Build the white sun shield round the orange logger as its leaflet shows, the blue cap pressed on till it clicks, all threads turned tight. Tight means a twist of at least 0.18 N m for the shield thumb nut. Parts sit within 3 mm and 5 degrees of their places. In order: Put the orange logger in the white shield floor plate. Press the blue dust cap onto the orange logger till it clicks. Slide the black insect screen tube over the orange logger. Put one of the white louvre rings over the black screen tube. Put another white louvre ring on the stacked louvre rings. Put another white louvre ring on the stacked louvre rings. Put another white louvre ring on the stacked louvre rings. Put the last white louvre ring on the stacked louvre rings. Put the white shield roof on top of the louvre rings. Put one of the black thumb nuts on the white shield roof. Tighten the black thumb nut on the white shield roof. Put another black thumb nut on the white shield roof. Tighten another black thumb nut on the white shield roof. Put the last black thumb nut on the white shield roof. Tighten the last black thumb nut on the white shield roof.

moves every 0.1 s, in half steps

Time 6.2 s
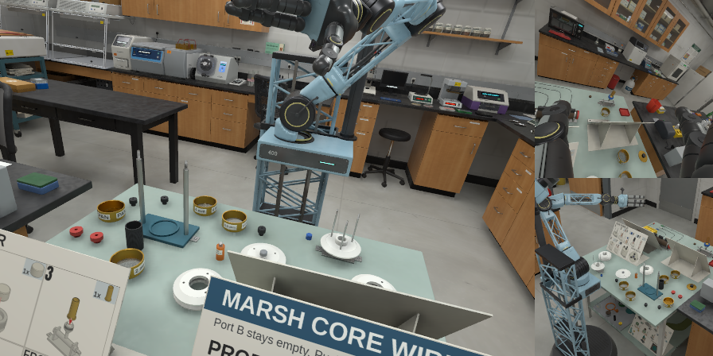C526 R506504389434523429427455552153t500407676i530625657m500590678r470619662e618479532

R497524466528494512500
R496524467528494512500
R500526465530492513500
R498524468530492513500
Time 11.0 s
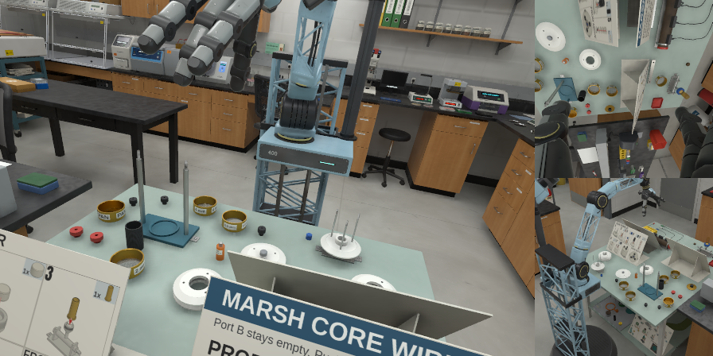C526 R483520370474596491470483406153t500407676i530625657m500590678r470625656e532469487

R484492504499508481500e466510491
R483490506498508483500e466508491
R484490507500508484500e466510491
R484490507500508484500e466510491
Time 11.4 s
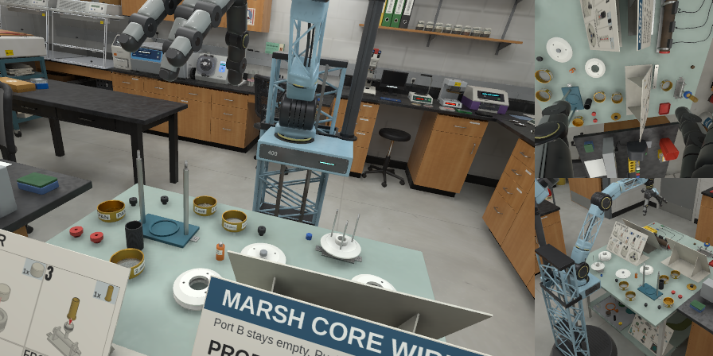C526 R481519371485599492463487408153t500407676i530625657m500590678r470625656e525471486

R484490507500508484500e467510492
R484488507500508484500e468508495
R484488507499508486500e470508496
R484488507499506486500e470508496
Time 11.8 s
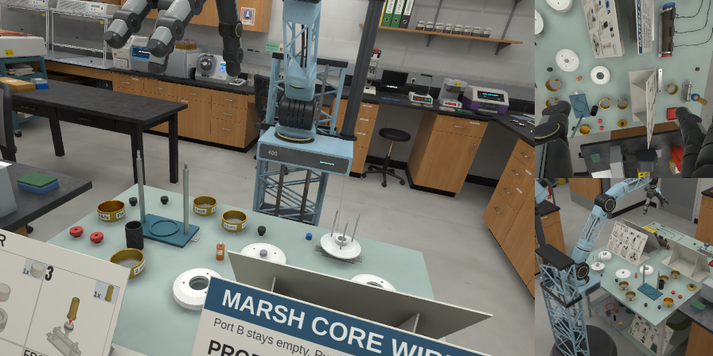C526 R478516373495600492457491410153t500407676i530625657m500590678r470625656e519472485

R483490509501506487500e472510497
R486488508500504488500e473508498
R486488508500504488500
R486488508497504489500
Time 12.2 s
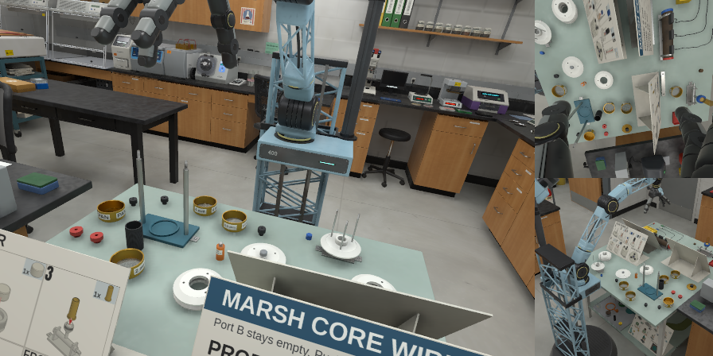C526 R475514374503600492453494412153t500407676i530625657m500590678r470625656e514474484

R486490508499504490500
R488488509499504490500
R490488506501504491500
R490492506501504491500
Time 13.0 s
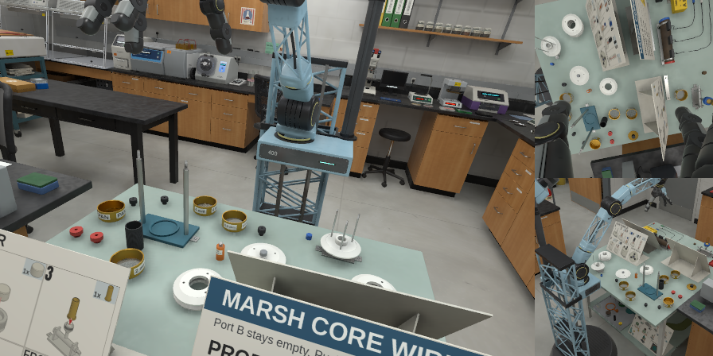C526 R471510377514599490449499414153t500407676i530625657m500590678r470625656e507476484

R493496505500502496500
R495496504
R498496503499500497500
hold
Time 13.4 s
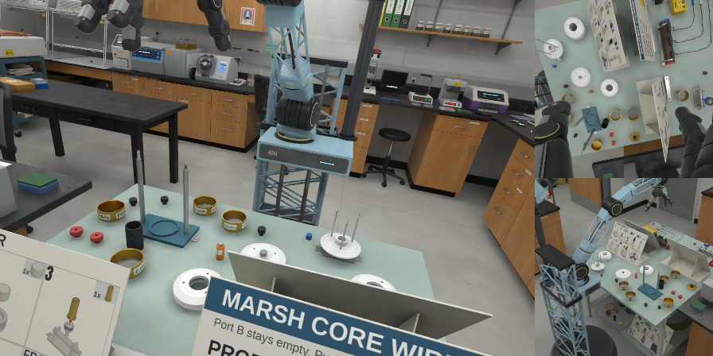C526 R470509377516598490448500414153t500407676i530625657m500590678r470625656e506476485

hold
hold
hold
B494500500
B482500500
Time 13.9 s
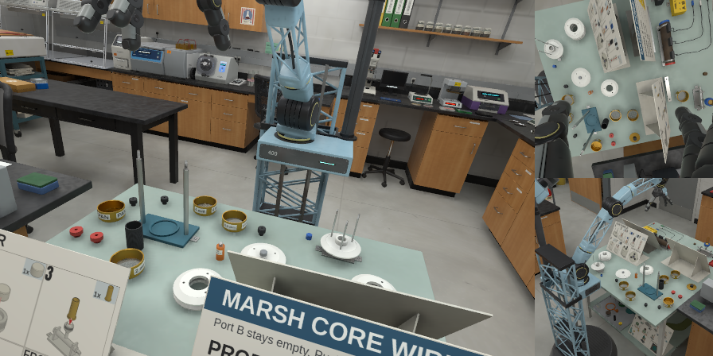C526 R470509378516598490449500414153t500407676i530625657m500590678r470625656e506476485

B468500500
B456500500
B446500500
B438500500
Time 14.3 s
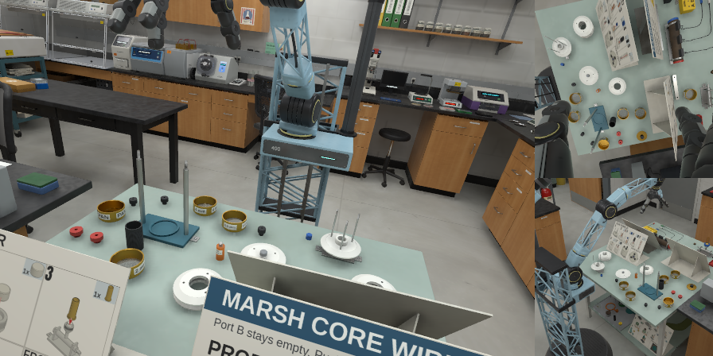C526 R474509394516598490449500414153t500407676i530625657m500590678r470625656e510476501

B434500501
B433500501
B436500500
B442500500
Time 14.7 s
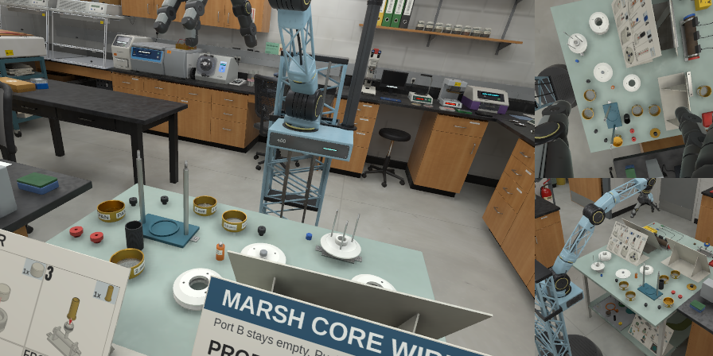C526 R481509420516598490449500414153t500407676i530625657m500590678r470625656e517476527

B451500500
B462500500
B475500500
hold
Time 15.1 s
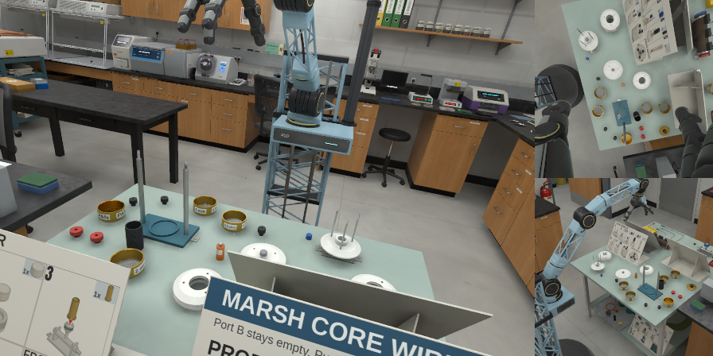C526 R485509436516598490449500414153t500407676i530625657m500590678r470625656e521476543

hold
hold
hold
hold
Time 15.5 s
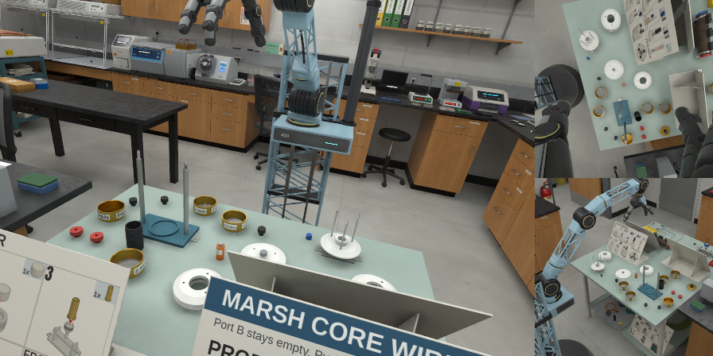C526 R486509436516598490449500414153t500407676i530625657m500590678r470625656e521476543

hold
R500504500
R500522500t500504500m500496500
R500548500t500507500m500493500
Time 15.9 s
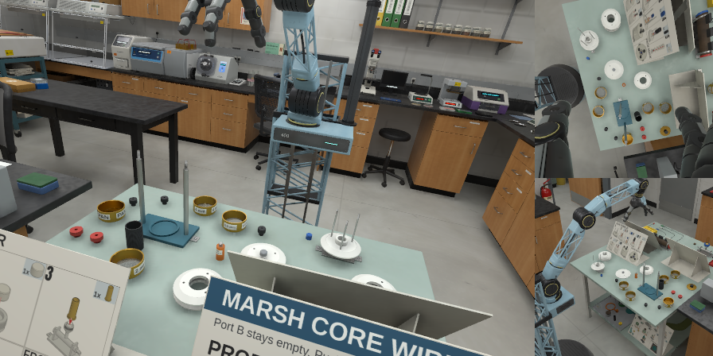C526 R486511436516598490449500414153t500408676i530625657m500589678r470625656e521476543

R500574500t500510500m500490500
R500590500t500510500m500490500
R499600502t500510499m500490499
R500608500t500508499m500490499
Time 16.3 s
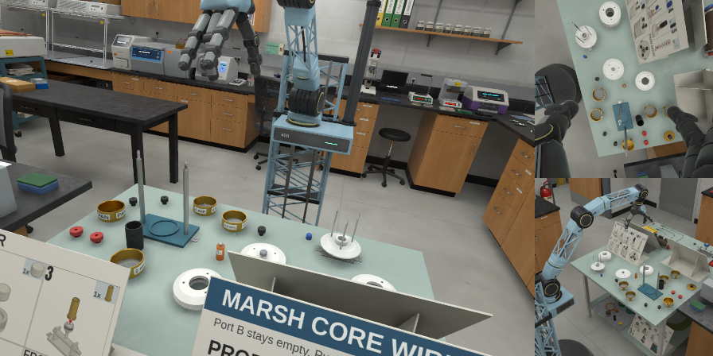C526 R485528436517598490449500414132t500421676i530625657m500576678r470625656e523473547

R500612500t500507500m500490500
R500612500t500506500m500490500
R499612502t500507500m500489500
R499612502t500508500m500489500
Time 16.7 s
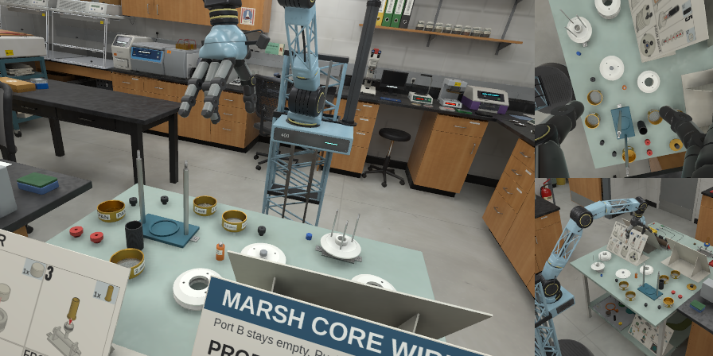C526 R485551436517598490449500414112t500428676i530625657m500563678r470625656e522473547

R500612500t500508499m500489500
R500612500t500508499m500488500
R500612500t500508500m500488500
R500612500t500509500m500488500
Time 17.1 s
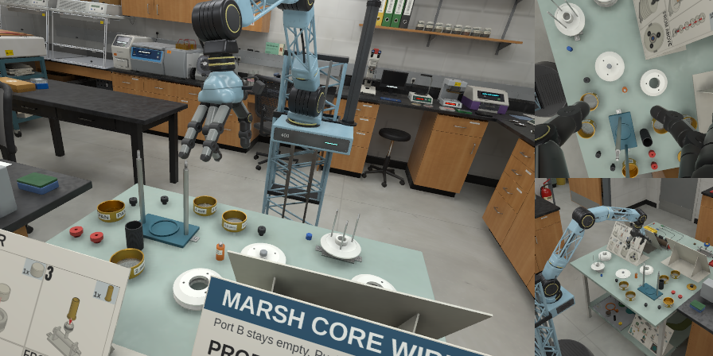C526 R485574436517598490449500414089t500437676i530625657m500549678r470625656e521476544

R500612500t500509500m500488500
R500612500t500510500m500488500
R501612503t500509500m500489500
R500610500t500510500m500495500
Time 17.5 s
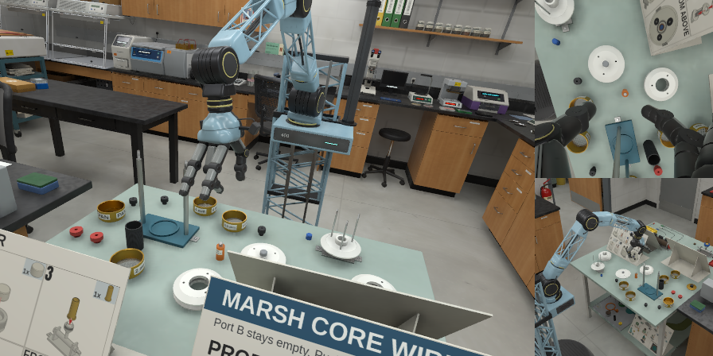C526 R485597436517598491449500414065t500448676i530625657m500535678r470625656e518481538

R500610500t500511500m500496500
R500606500t500512500
R500596500t500512500
R499582502t500502500i500499501m500495499r500499501
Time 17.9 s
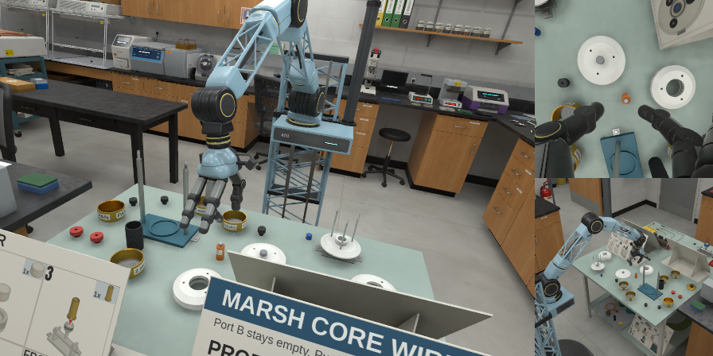C526 R485619435517598491449500414049t500460676i530625657m500532678r470625656e514489531

R499564502t500510498i500495505m500481495r500495505
R500546500t500502500i500500501m500501500r500500501
R500524500t500502500i500501499m500503501
Rt500501501m500511503r500502498
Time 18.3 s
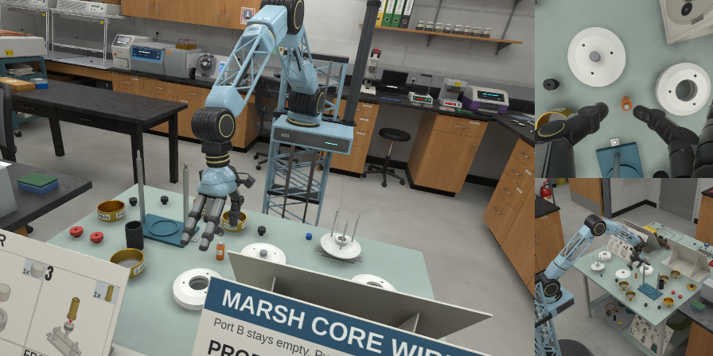C526 R485629435517598490449500414039t500464675i530623658m500526677r470624658e512493528

Ri500502498m500505501
Rr500502498
R500500500t500501500
R496508500
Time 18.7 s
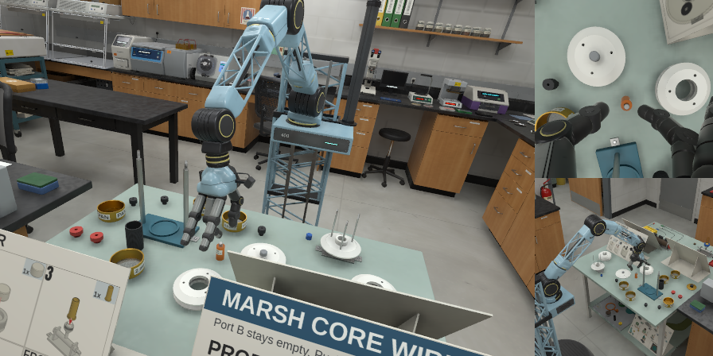C526 R485629436516598490449500414042t500466676i530623659m500531678r470622659e512493528

R488520497i500503497
R486534496
R488546497
R494548499500502500500
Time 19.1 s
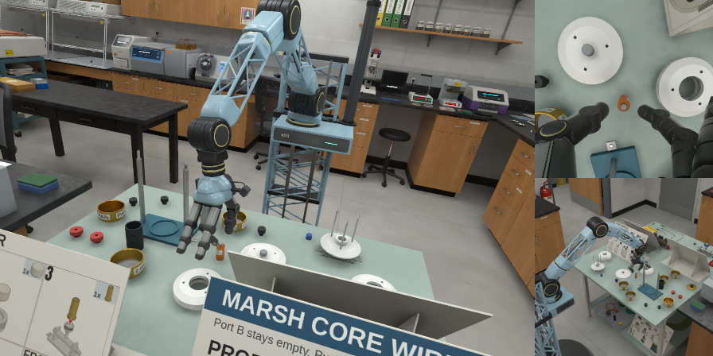C526 R483637435516598490449500414042t500466676i530622659m500531678r470622659e510497526

R498546499
R500538500
R502530501
R499522502
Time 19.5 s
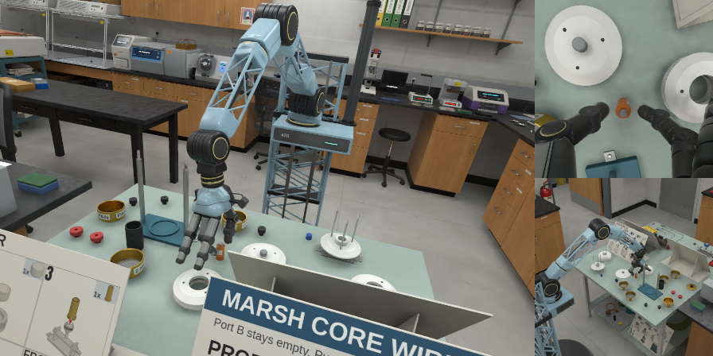C526 R483644435517598490448500415042t500466676i530622659m500531678r470622659e508501523

R500510500
hold
hold
hold
Rt500502500i500503497m500498500r500502498
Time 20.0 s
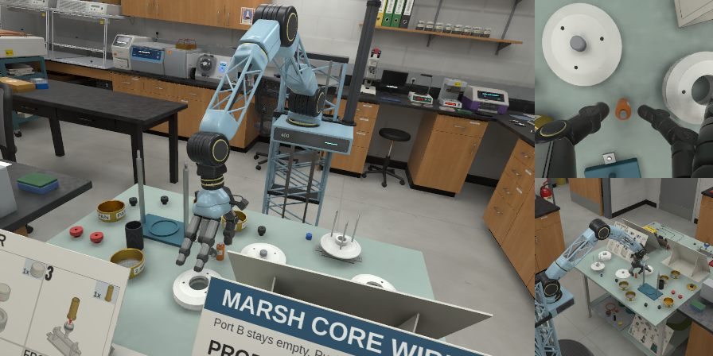C526 R482645435516598490448500415042t500466676i530622659m500531678r470622659e508502523

Rt500505500m500495500
Rt500505500
Rt500505500i500503497m500495500
Rt500505500m500495500
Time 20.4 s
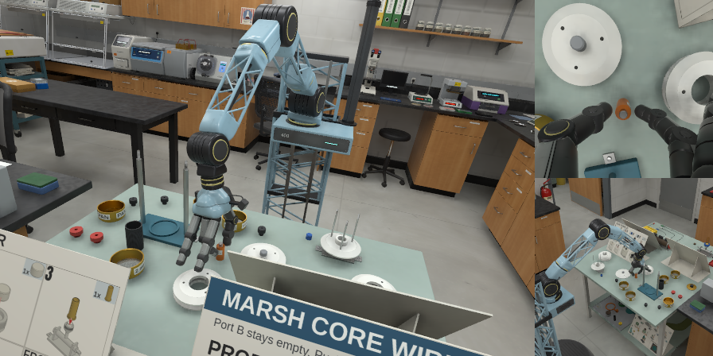C526 R483645435516598490448500415032t500471676i530621660m500526678r470622660e508502523

Rt500505500m500495500
Rt500505500m500495500
Rt500505500m500495500
Rt500505500m500495500
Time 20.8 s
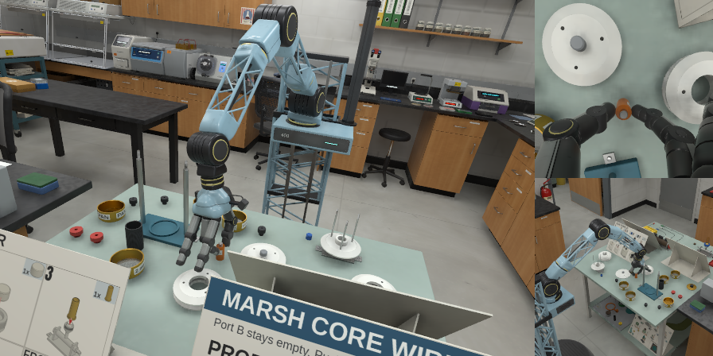C526 R483645435516598490448500415021t500476676i530621660m500521679r470622660e508502523

Rt500501500m500499500
Rt500504498i500503498m500494497r500502498
Rt500507497i500499501m500488495r500498501
Rt500509496i500494505m500485494r500494505
Rt500509497i500492506r500493506
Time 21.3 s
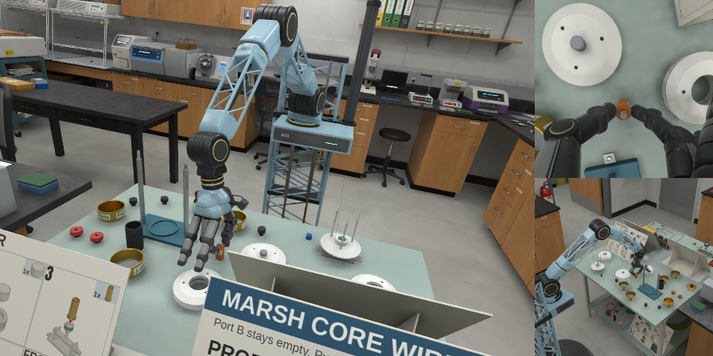C526 R483645435516598490448500415019t500477675i530620661m500520678r470616664e508502523

Ri500491507r500494504
Ri500493505r500495504
Ri500492505r500495503
Ri500494504r500494504
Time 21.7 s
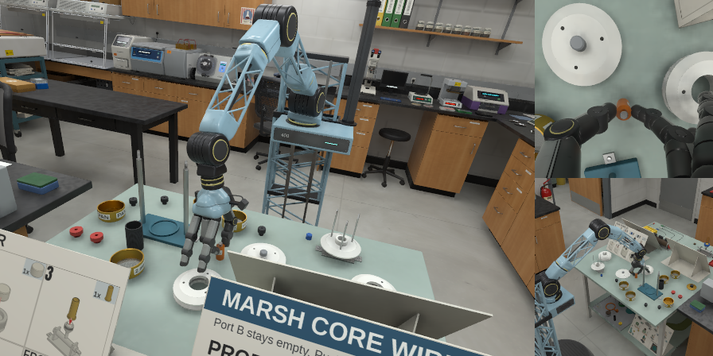C526 R483645435516598490448500415019t500478675i530610669m500520678r470610669e508502523

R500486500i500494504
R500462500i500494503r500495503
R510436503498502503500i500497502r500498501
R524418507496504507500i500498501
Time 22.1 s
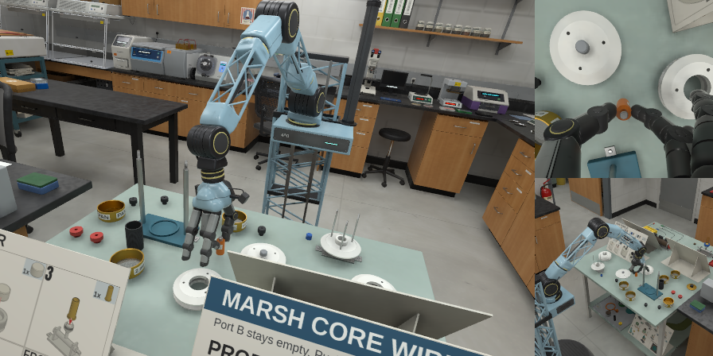C526 R483638435516598490448499415019t500478675i530603673m500520678r470604673e510498525

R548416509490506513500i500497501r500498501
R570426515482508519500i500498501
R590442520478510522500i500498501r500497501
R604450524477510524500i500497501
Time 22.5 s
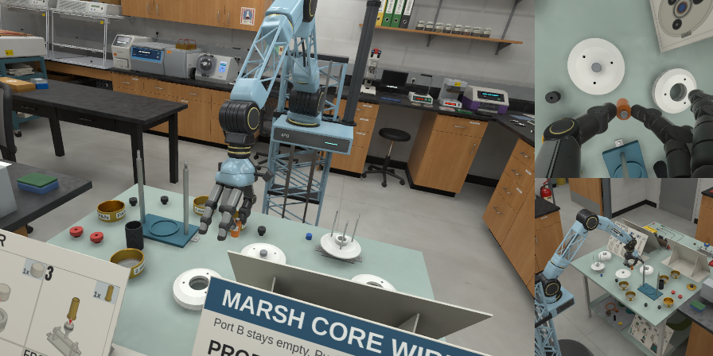C526 R495623438503597478444483419014t500479675i530601674m500516676r470601674e525481535

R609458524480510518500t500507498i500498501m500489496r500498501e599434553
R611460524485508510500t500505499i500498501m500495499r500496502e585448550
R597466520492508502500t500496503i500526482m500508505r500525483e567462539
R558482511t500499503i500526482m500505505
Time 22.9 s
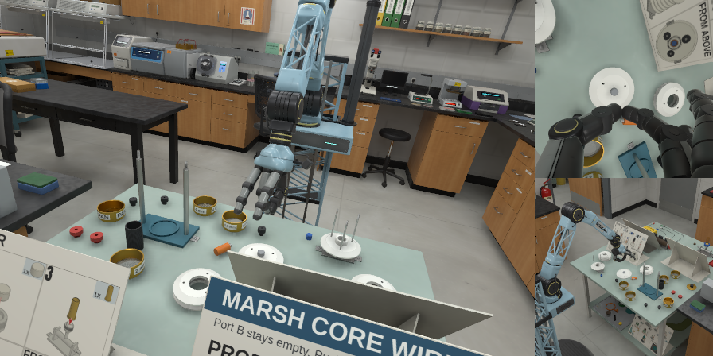C526 R516615442494594467441470426000t500485674i530603672m500507674r470603672e542469546

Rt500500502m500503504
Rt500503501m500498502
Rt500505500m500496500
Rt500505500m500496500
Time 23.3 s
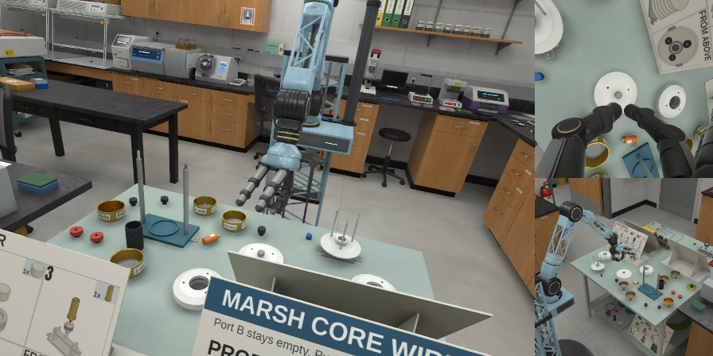C526 R519615443494594467440470426001t500486676i530624657m500510678r470624657e544469546

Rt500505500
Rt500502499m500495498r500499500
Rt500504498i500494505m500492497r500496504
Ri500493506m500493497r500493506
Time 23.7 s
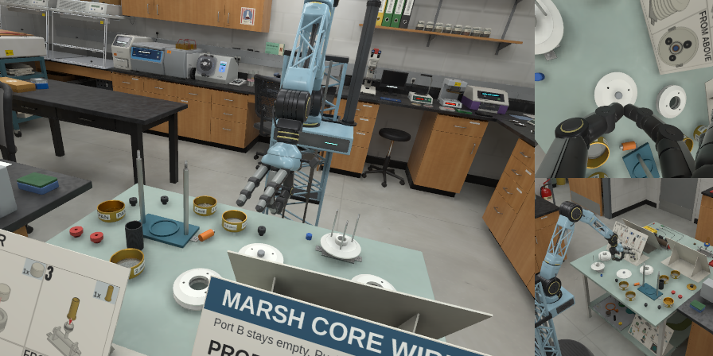C526 R519615443494594467440470426000t500488676i530623658m500508678r470623658e544469546

R488504505500490504500t500500499i500495504m500498498r500496504
R472510512503476511500t500491500i500501499m500509500r500500499
R452516518504462516500t500484500i500505495m500518500r500505496
R439522525506452522500t500483500i500506495m500519500r500505496
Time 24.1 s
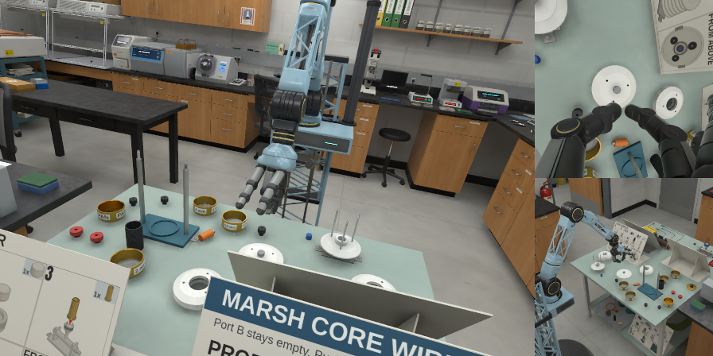C526 R514616444492594467454468417010t500482676i530620660m500515678r470619662e540469546

R430526528506444525500t500488500m500513500r500505496
R426528531508440526500r500503497
R422528531510438527500
R422528531510436527500r500502498
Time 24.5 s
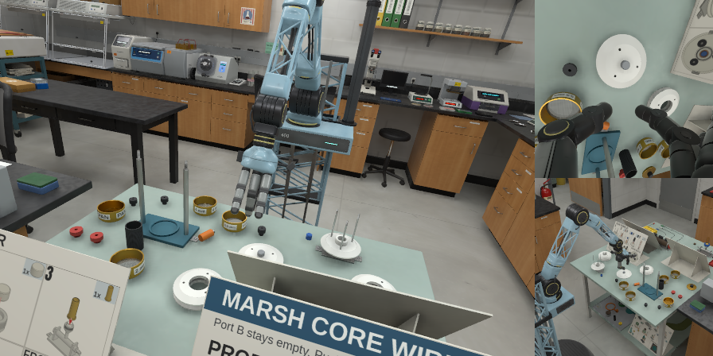C526 R499622450489594468498468405034t500470676i530625657m500527678r470622659e529471547

R423528532510436527500
R422528531510436527500
R424530530512438528500
R430532528511440525500
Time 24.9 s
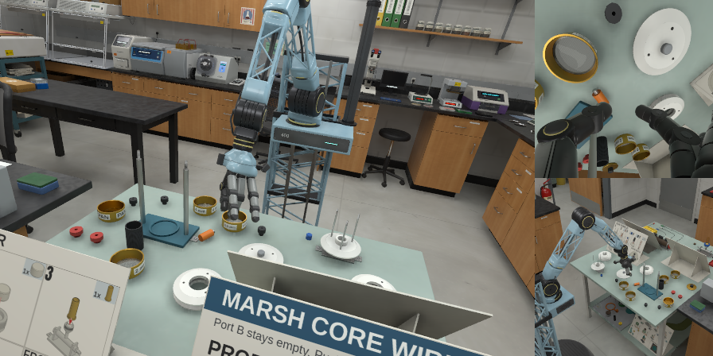C526 R483628456485594469546479413035t500470676i530625657m500528678r470623659e517474548

R443534522510448522500
R457538519509456519500
R476538509506470513500
R491536504503484506500
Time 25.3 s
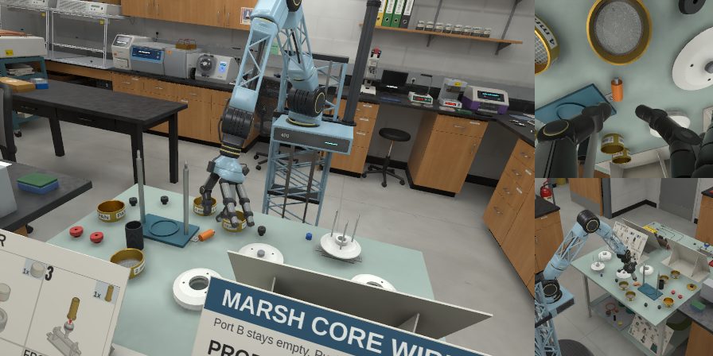C526 R474635460483594470573492432035t500470676i530625657m500528678r470623658e510478547

R496526502501494503500
R500512500
hold
hold
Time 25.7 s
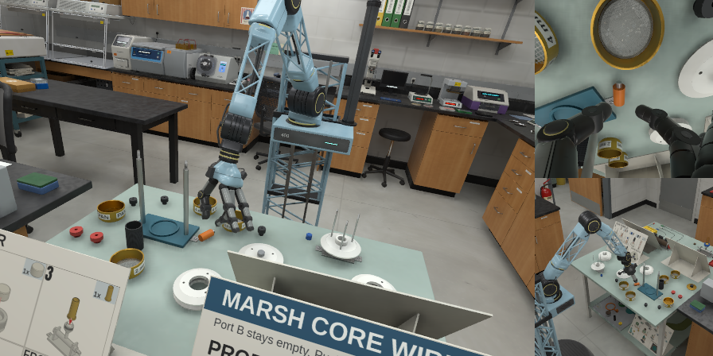C526 R473639460482594470575493434035t500470676i530625657m500528678r470623658e509480544

hold
R497512501
R495526501
R493536500500498500500
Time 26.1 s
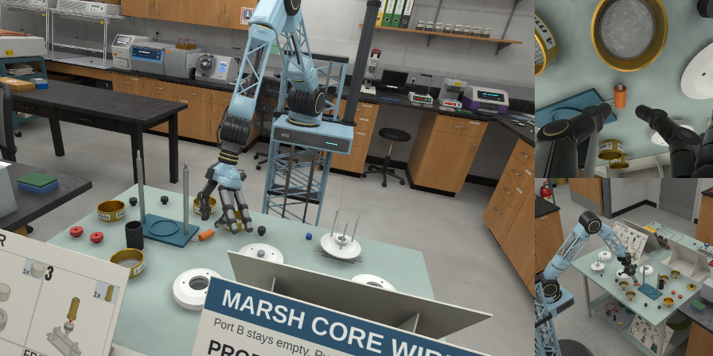C526 R473641460482594470575493434035t500470676i530625657m500528678r470623658e509481543

R496536500
R497534501
R500532500
R501524498
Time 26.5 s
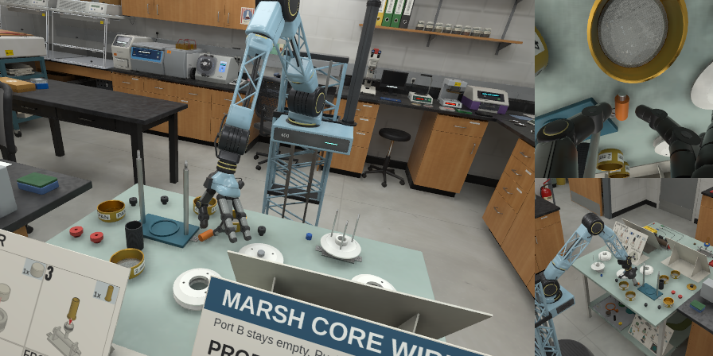C526 R472648460483594470575493435035t500470676i530625657m500528678r470623658e508485538

R499518502t500501500m500499500r500502498
R499510502t500505500m500496500
R500504500
Rt500505500m500496500r500502498
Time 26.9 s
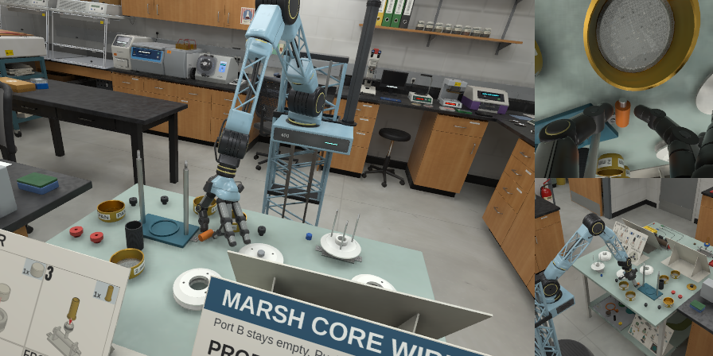C526 R472651460482594470575493435029t500473676i530625657m500525678r470622659e508487536

Rt500505500m500496500
Rt500504500m500496500
Rt500504500m500496500
Rt500504500m500496500
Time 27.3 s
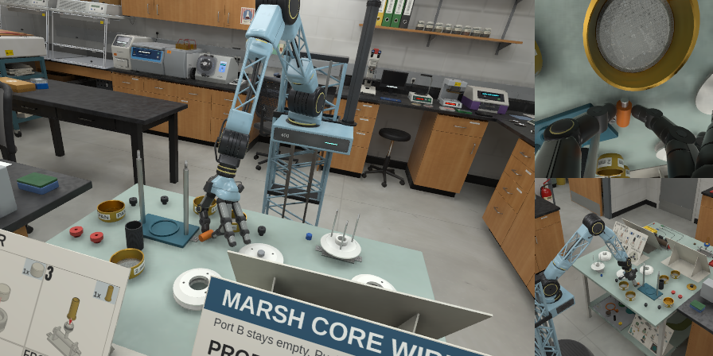C526 R472651460482594470575493435021t500477676i530625657m500521678r470622660e508487536

Rt500501499m500498499
Rt500505498i500496504m500491497r500501499
Rt500509496i500493506m500485494r500497503
Rt500511496i500493506m500483493r500493506
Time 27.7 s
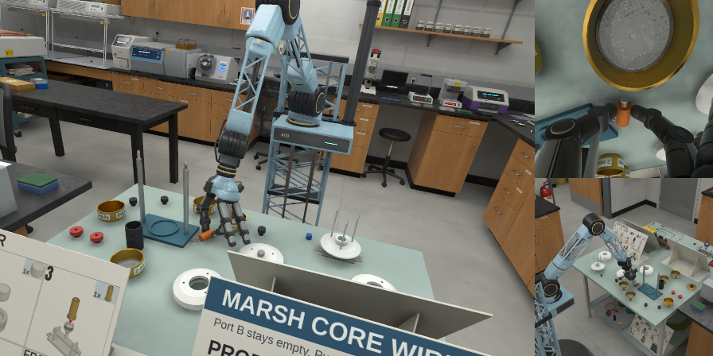C526 R472651460482594470575493435017t500479675i530622660m500519677r470620661e508487536

Rt500511496i500492506m500484494r500491507
Ri500492506r500492506
Ri500492506r500494504
R500496500i500492505r500495503
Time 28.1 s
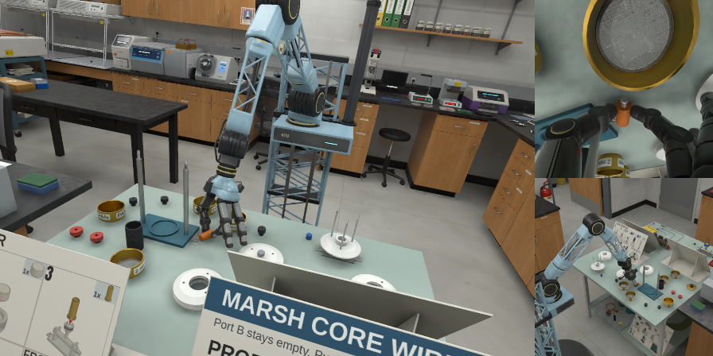C526 R472651460482594470575493435016t500479675i530612667m500518677r470611668e508487536

R500476500i500492505r500495503
R502454501499502497500i500493504r500494504
R507436500494510490500i500492504r500494504
R515432502490520478500e463464571
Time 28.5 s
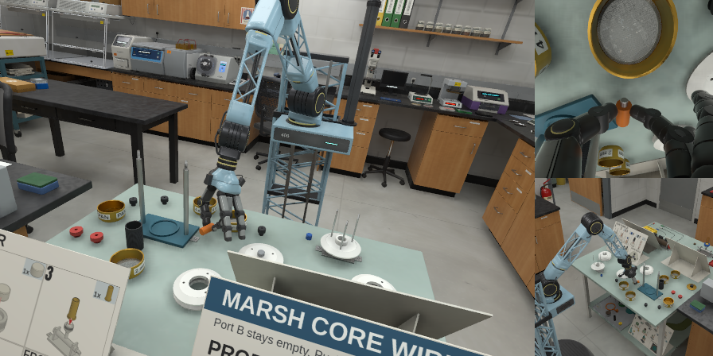C526 R473643460484594469573490433016t500479675i530603673m500518677r470604672e507482543

R539428500488530470500i500494503r500499500e473462574
R565428496489536468500i500494502r500501499e495460564
R586438495493540473500i500495502r500500499e534460536
R595452493498540480500r500497501
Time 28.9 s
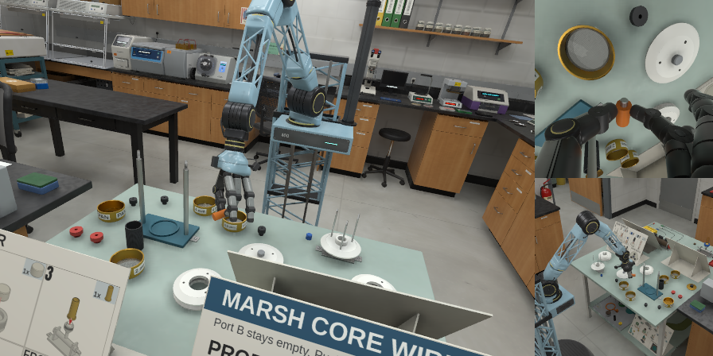C526 R484629460494593464552472419016t500479675i530595676m500518677r470603673e507474554

R589466494501536487500
R573472494502530492500r500495503
R562476497503526495500r500495502
R569474494504528493500
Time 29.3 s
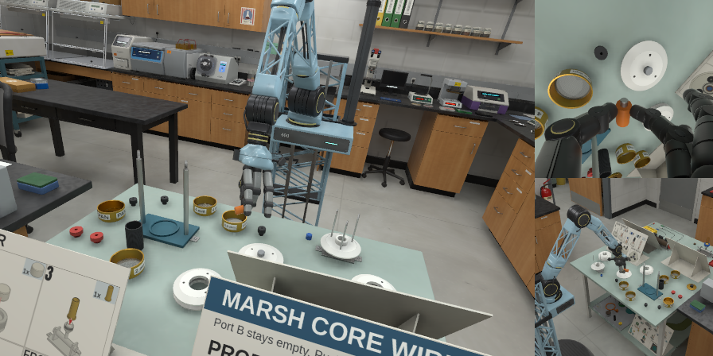C526 R500623459493594466530470409016t500479675i530594676m500518677r470598675e524468553

R587468493502536489500
R599462493497540485500
R605458494497542482500
R605460494495542476500
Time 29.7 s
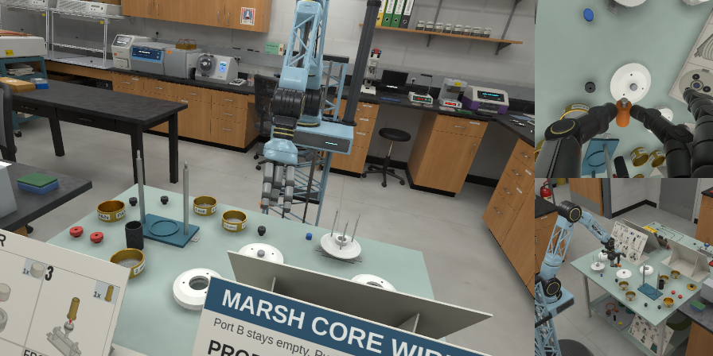C526 R519616458493594468501468405016t500479675i530594676m500518677r470595676e540464555

R604462493492540470500
R588466496490534466500
R559476498490522466500e471490529
R539484497489512471500e454496524
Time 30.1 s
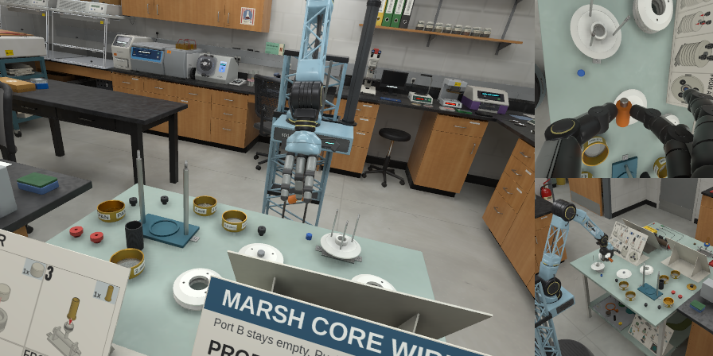C526 R538609457505593463471465411016t500479675i530594676m500518677r470595676e543460561

R529490498488508472500e447498520
R528488500488508472500e442500519
R525490501490508473500e439504517
R522492499491506476500e434508514
